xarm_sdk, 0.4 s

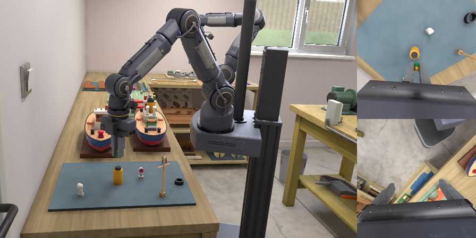R 227 -420 325, 0 0 -100, 43 90 0, 110. L 351 560 125, 0 0 -100, -94 35 0, 12. Base. Camera 4 1571 563, 15 -95 -28, -98 -17 6
right.set_servo_cartesian([227.4, -419.9, 324.6, 179.7, 0.0, 154.6])
right.set_gripper_position(850)
left.set_servo_cartesian([350.9, 559.8, 125.3, -179.9, 0.0, -110.3])
left.set_gripper_position(95)
base.move(0.0, 0.0, 0.0)

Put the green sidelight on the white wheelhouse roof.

right.set_servo_cartesian([227.4, -420.0, 324.6, 179.7, 0.0, 154.7])
left.set_servo_cartesian([403.1, 479.5, 156.4, -179.9, -0.2, -123.4])
left.set_gripper_position(0)
base.move(0.2, 0.0, 0.0)
